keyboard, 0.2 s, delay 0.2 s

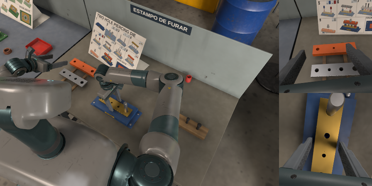R -153 996 591, 12 99 -8, -55 0 -84, 66. L -482 845 803, 40 57 72, 88 0 -48, 100. Base. Camera 1051, -1 83 56, 100 1 0

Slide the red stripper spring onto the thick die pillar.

R> r9
